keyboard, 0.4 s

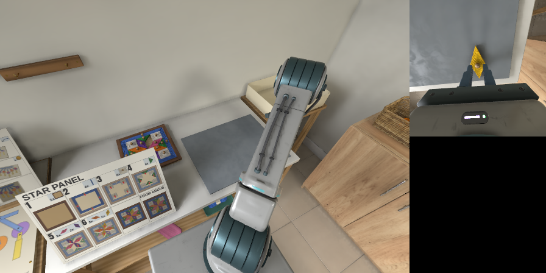R 332 743 583, 1 100 0, 91 0 42, 24. Base. Camera 797, 0 75 66, 100 0 0

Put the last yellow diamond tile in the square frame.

> f11 s2 q1
